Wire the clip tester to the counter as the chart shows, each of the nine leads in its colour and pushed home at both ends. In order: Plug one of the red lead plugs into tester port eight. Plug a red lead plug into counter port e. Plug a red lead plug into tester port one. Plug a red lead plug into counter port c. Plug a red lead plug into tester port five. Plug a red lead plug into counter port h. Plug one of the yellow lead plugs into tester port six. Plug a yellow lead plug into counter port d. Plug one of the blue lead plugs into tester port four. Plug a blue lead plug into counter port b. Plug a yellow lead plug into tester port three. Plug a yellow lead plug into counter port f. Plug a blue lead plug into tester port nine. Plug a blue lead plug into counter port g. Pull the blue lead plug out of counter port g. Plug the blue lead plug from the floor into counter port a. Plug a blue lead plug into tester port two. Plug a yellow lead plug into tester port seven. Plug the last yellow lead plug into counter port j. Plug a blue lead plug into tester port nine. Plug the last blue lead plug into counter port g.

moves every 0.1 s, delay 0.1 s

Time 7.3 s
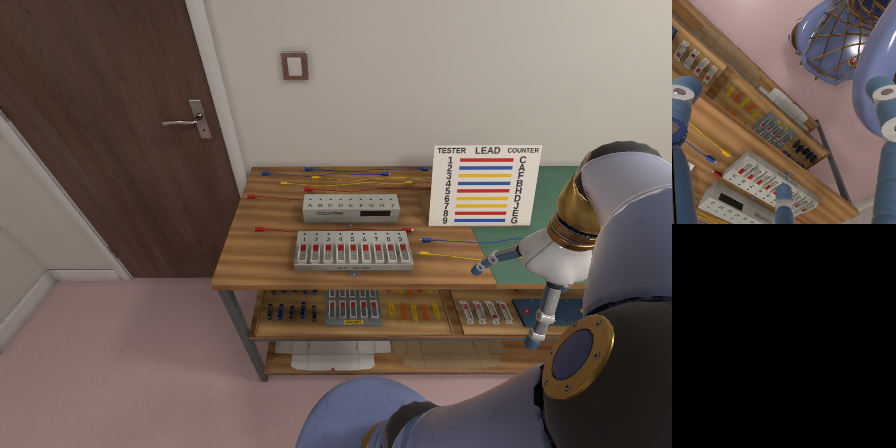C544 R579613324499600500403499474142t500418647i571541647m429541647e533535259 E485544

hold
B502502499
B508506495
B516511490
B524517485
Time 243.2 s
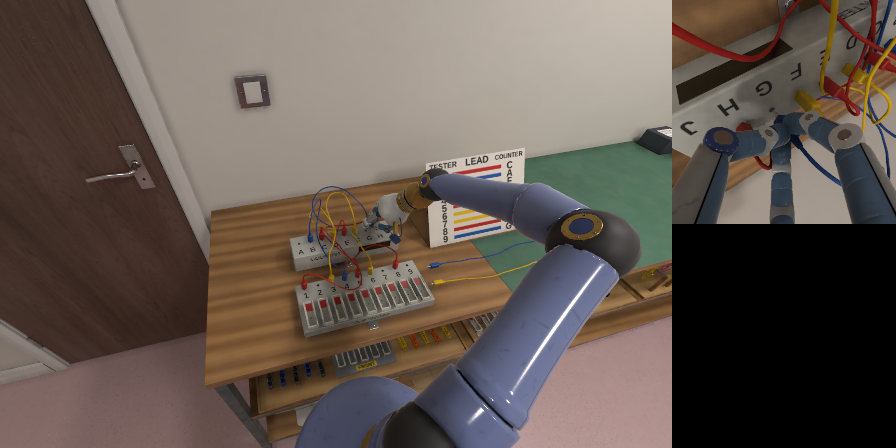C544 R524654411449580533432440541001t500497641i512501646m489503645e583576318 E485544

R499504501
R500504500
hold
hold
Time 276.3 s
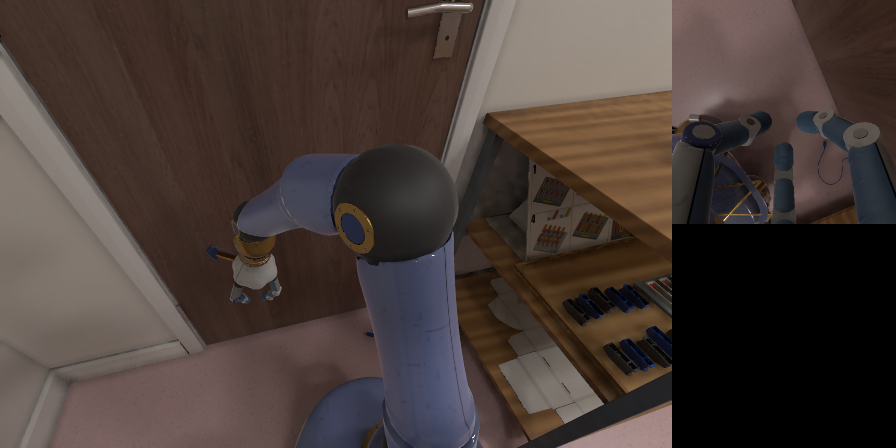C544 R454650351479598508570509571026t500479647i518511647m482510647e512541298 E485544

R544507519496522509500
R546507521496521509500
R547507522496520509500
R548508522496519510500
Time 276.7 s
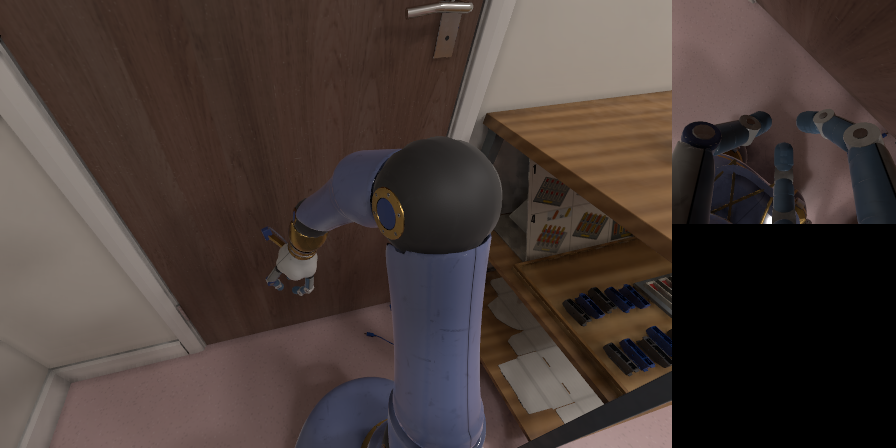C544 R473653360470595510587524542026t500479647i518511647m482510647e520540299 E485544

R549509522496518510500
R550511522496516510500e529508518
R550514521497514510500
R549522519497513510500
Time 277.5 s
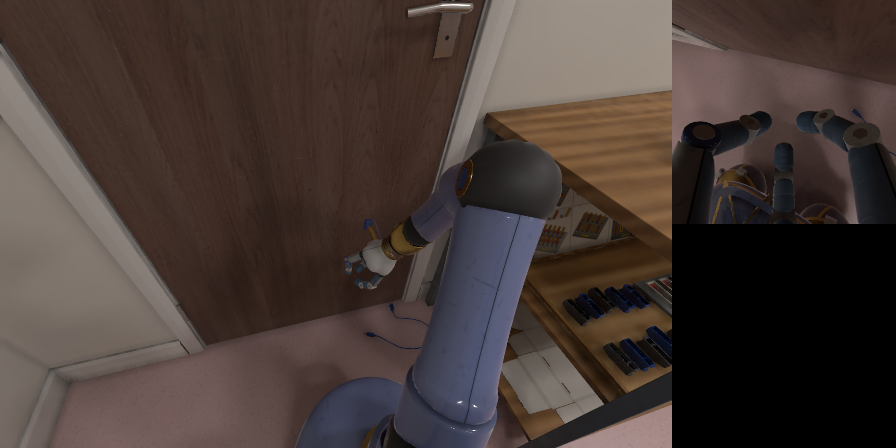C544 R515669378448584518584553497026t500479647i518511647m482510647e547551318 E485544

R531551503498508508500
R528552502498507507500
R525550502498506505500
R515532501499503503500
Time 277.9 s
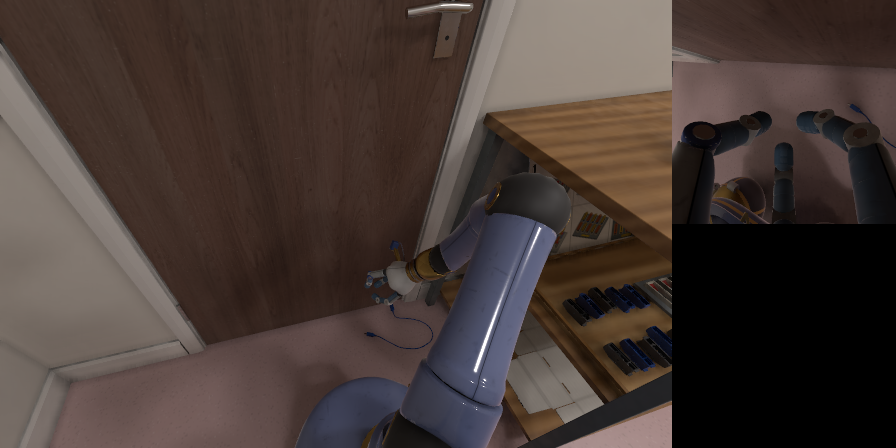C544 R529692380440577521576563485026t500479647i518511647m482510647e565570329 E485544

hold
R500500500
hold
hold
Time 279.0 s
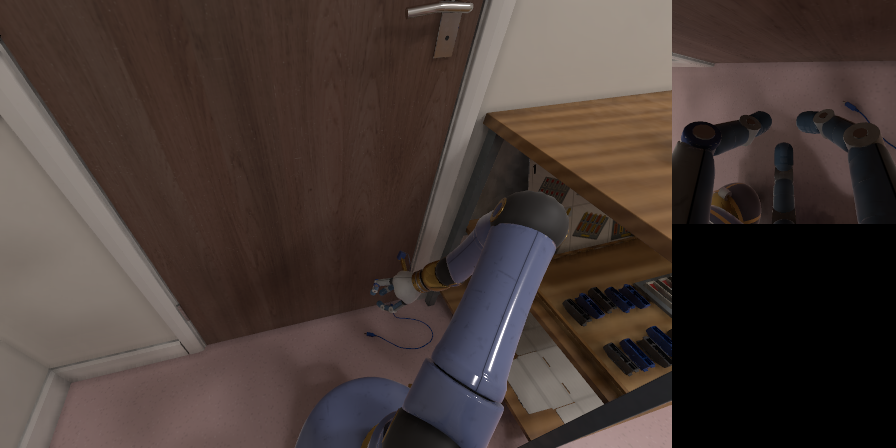C544 R532700381439576522574565482026t500479647i518511647m482510647e570578331 E485544

R516550502498504504500
R516558502498504504500
R513558502499503504500
R510554502500503503500
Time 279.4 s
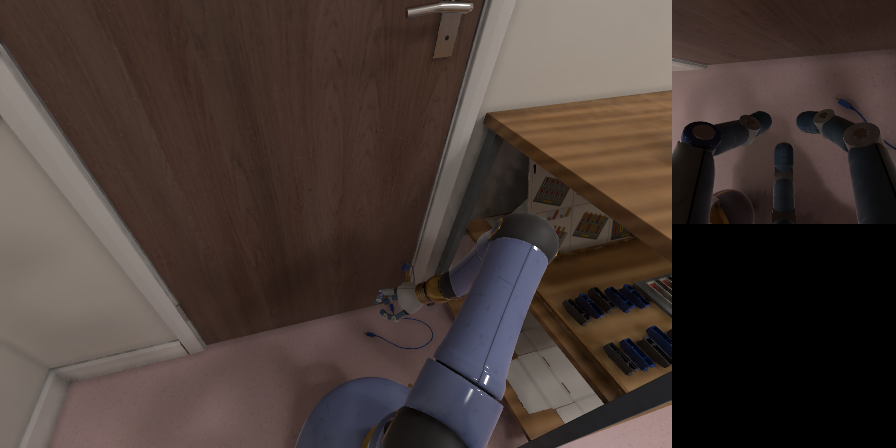C544 R537717381436574522570568478026t500479647i518511647m482510647e576595336 E485544

R508548502500503501500
R506540502
R504530501
R503516500
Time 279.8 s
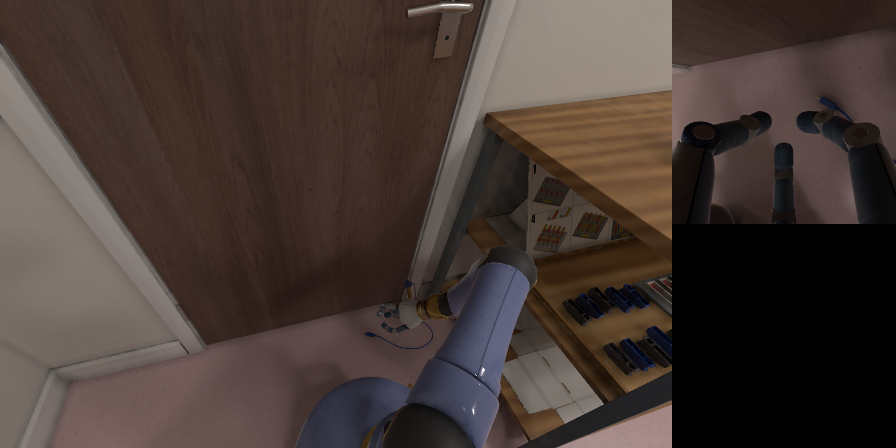C544 R541738382434572523567570475026t500479647i518511647m482510647e579616338 E485544

R501505500
hold
R500500500500500500500
hold
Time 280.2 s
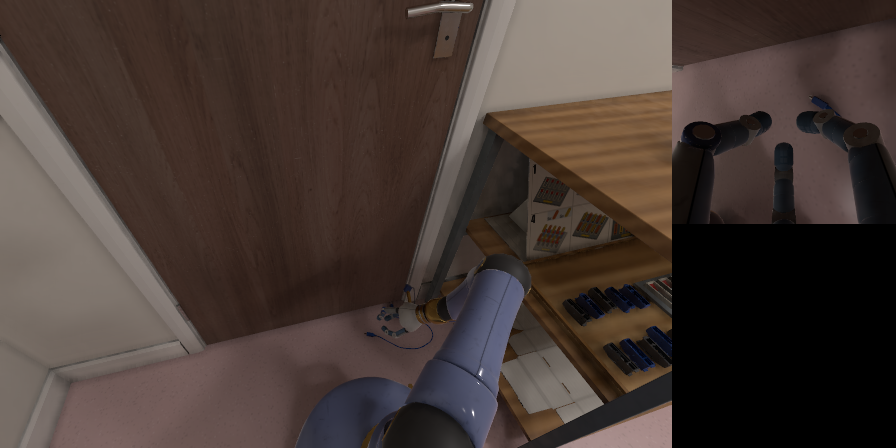C544 R541742382435572524568569475026t500479647i518511647m482510647e579620338 E485544

hold
R499515501500501500500
R497531502500502500500
R496541503500503500500
R496542503500504500500
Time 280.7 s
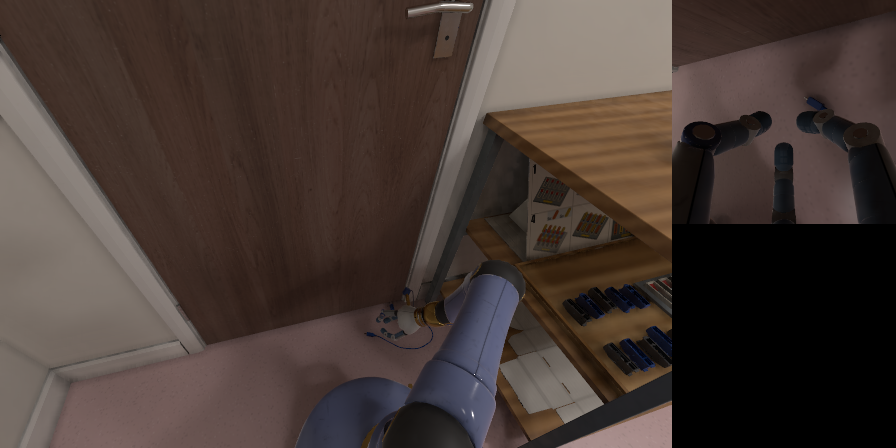C544 R541749382435572524567570474026t500479647i518511647m482510647e578627338 E485544

R497537502
R498528501501503499500
R499516500
hold
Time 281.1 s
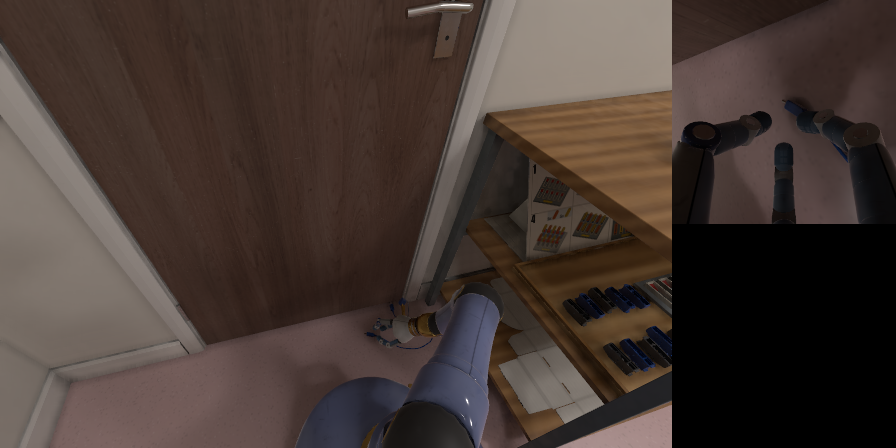C544 R539765383436572527566570472026t500479647i518511647m482510647e575644336 E485544

hold
R500499501500500500500
hold
R500500500
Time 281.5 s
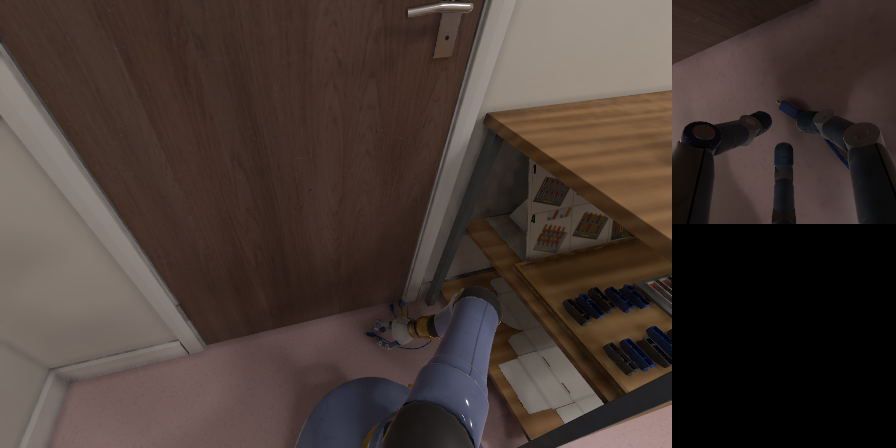C544 R539766384436572528566570471026t500479647i518511647m482510647e574645336 E485544

hold
hold
R490510506500499501500
R481519511501499502500
R485521509
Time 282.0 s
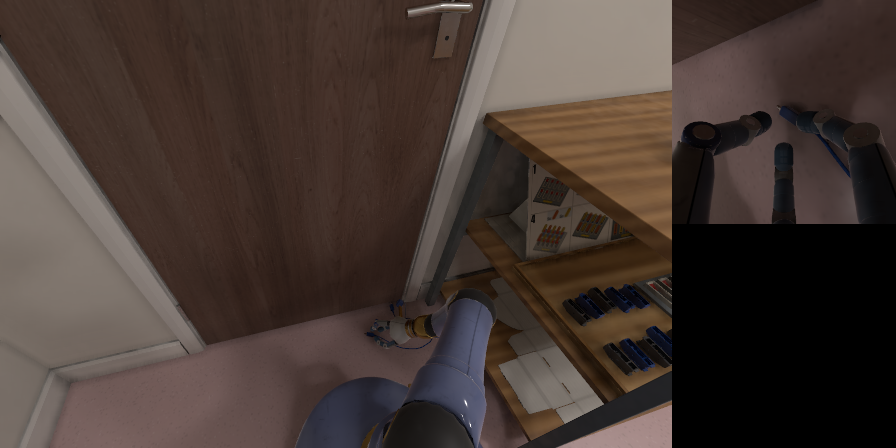C544 R536769385435571527565570472026t500479647i518511647m482510647e573647336 E485544

R493517504
R498510501
hold
R499502500i501502501
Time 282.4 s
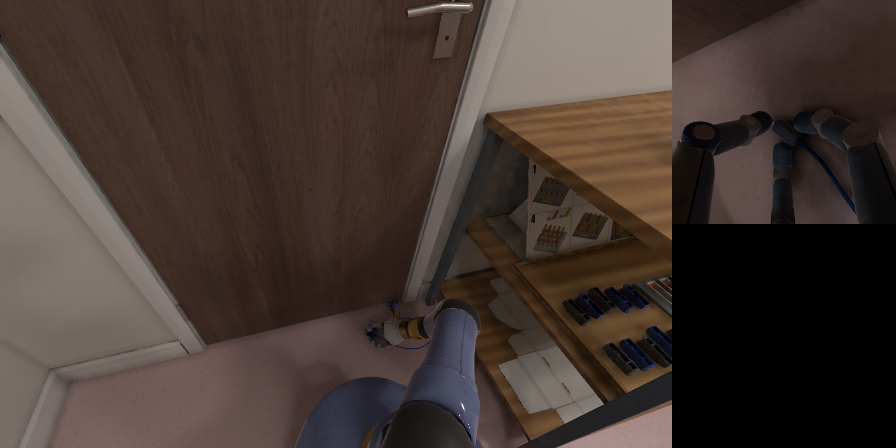C544 R533774387435570528565571473024t500479647i517508646m482508646e567656335 E485544

Ri501503501m500503501
hold
R499500500i502504501m500504501
R499499500
R499499500i502504501m500504501
Rm500504501
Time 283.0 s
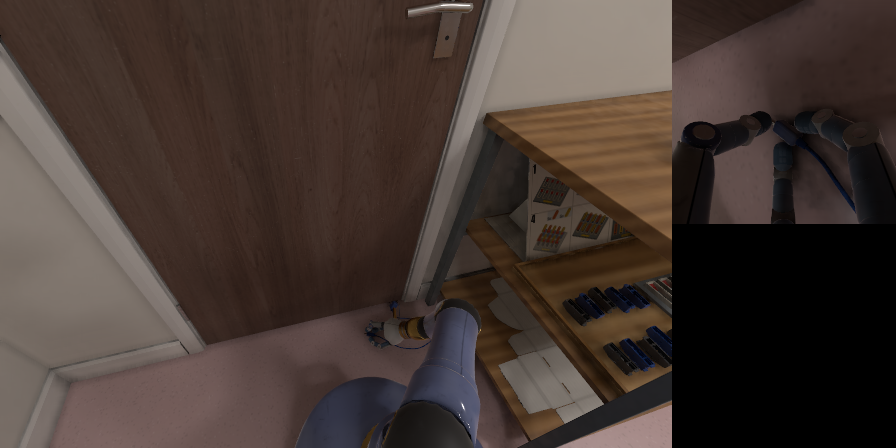C544 R533774387435570528565571473025t500479647i518510646m482509646e567656336 E485544

Ri502503501m499504501
hold
Rt500503500i499501501m502500501
Rt500505500i497498501m504498501
Rt500505500m504498500
Rt500505500i495498500m505497500
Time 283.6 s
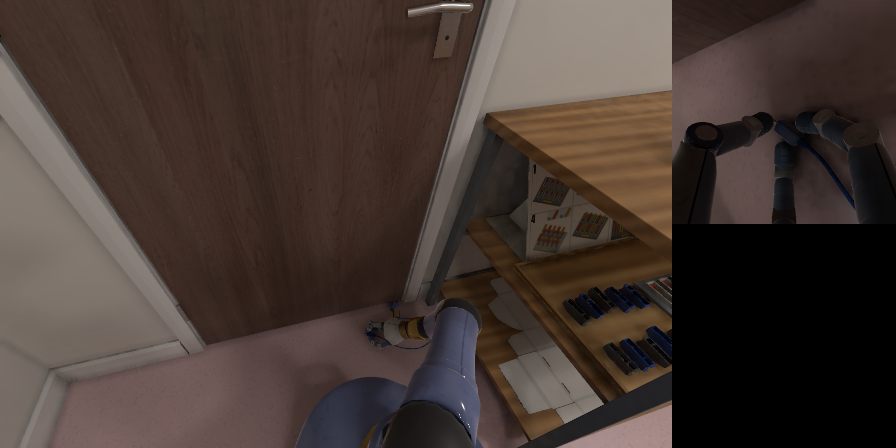C544 R533774387435570528565571473022t500482647i517510647m483509647e567656336 E485544

Rt500505500i495497500m505497500
Rt500505500i495497500m505497500
Rt500502499i496498498m504498498
Rt500508495i487494492m513493492
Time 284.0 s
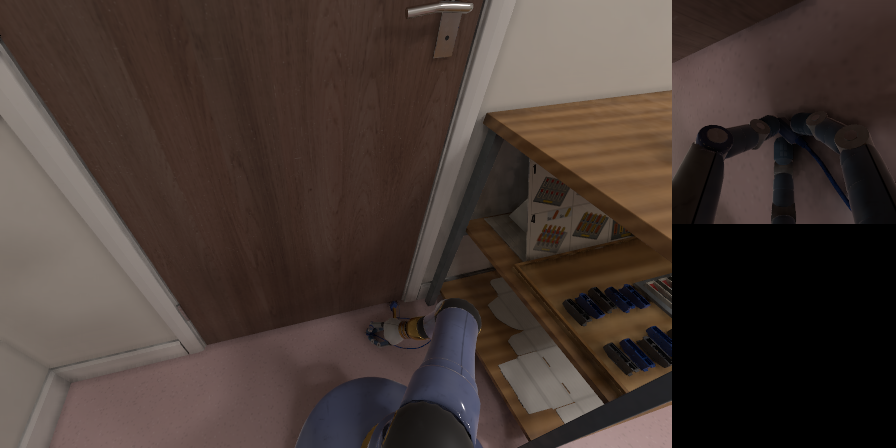C544 R533774387435570528565571473012t500488647i514507648m487507648e567656336 E485544

Rt500513491i479489485m521489485
Rt500515490i476488483m525488482
Rt500515490i472487479m529487477
Rm529488478
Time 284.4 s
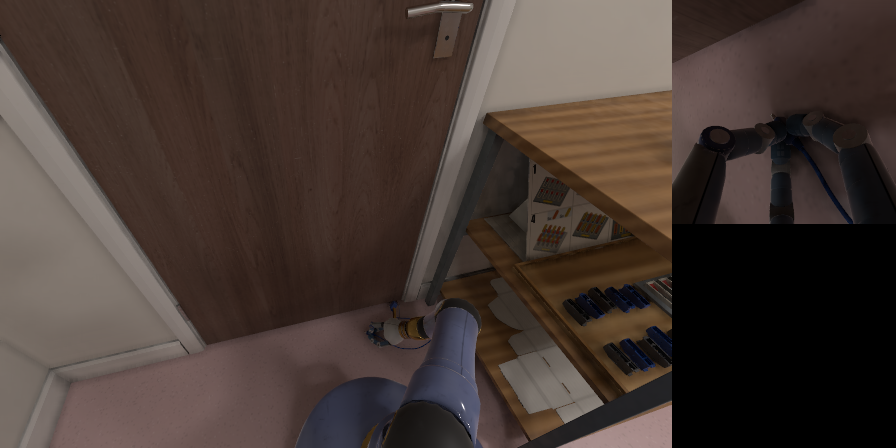C544 R533774387435570528565571473004t500494642i512504645m489503646e567656336 E485544

Rt500513493
Rm529488478
R500498500i472488479
R500495500t500512492m530488477e501495500
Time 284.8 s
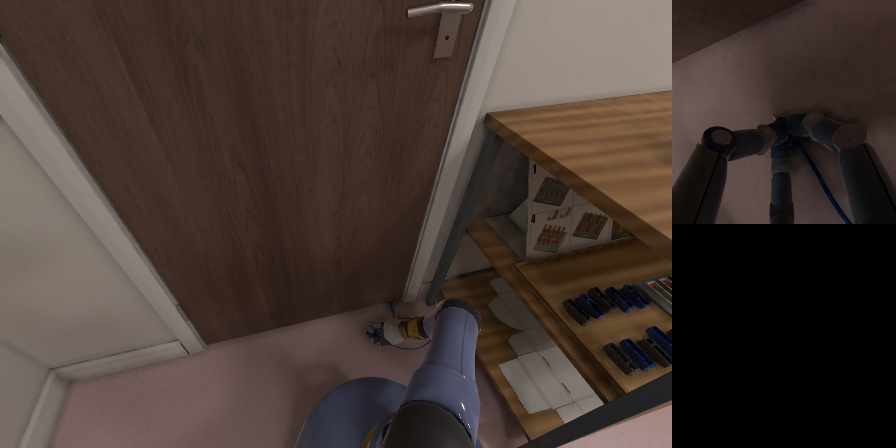C544 R533774387435570528565571473003t500495642i512504645m489503645e567656336 E485544

R500492500e500492499
R500489500e499489499
R500486500i471489479m530489477e500486500
R500483500e501482500
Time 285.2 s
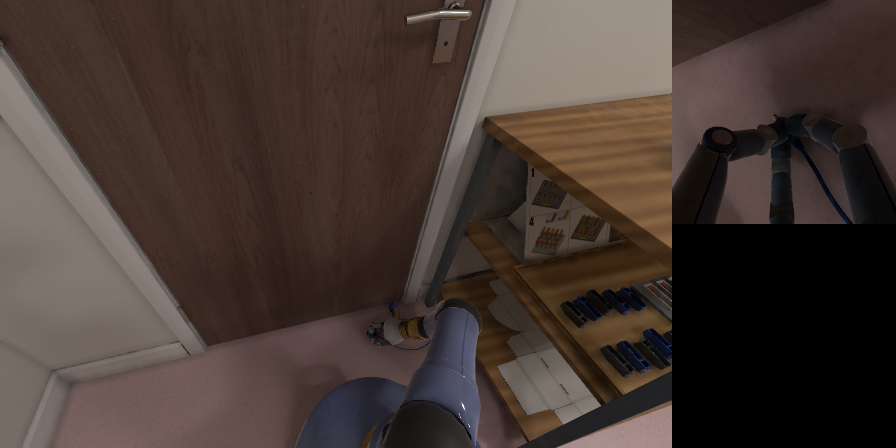C544 R533774387435570528565571473003t500496642i512504645m489503645e567656335 E485544

R500480500e502479501
R500478500e502477501
R500479500e501479500
R500480500t500511493i470489478m531489476e500480500
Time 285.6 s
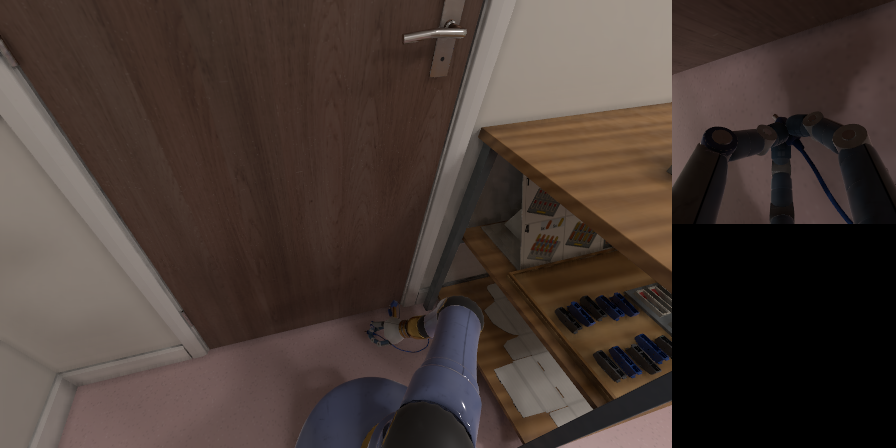C544 R533773387435571528565571473003t500496642i511504645m489503645e568654336 E485544

R500482499e500482500
R500481500e500481500
R500481500e500481500
R500482500e499482500
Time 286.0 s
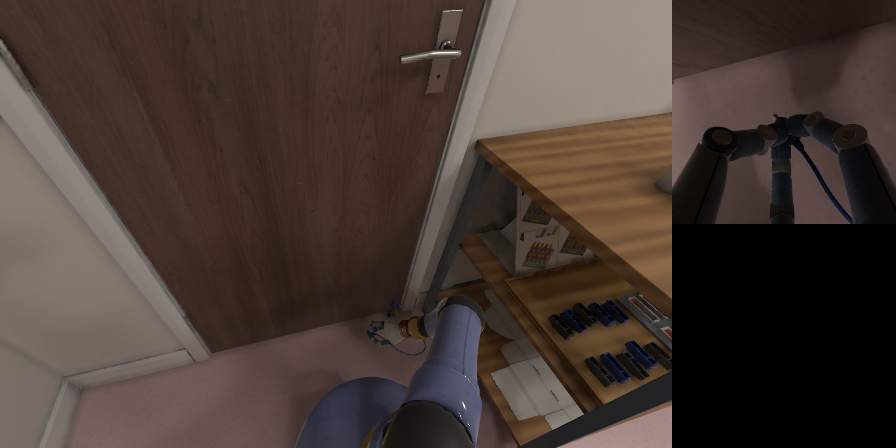C544 R533772387435571528565571473003t500496642i511504645m489503645e568654336 E485544

R500481500e500481500
R500481500t500510494i470490478m532490476e500481500
R500482500e500482499
R500481500e500481500
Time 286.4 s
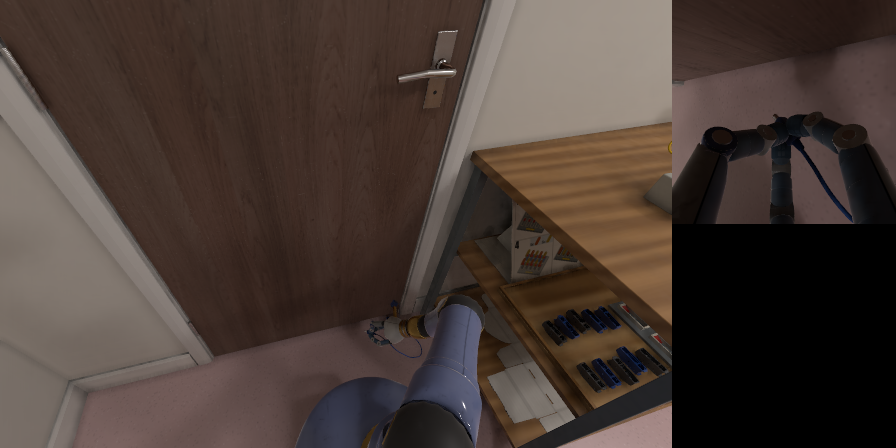C544 R533772387435571528565571473003t500496642i511504645m489503645e568654336 E485544

R500482500e500482500
R500482500e500482500
R500481500t500509494i469490477m532490475e500481500
R500481500e500481500
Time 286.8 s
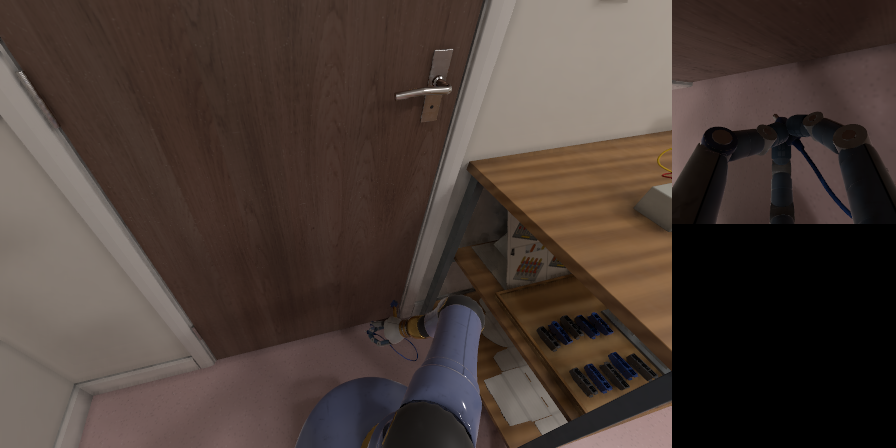C544 R533772387435570528565571473003t500496642i511504645m489503645e568654336 E485544

R500483500e499483499
R500482500e499482499
R500479500t500508495e500479500
R500479500e501478500
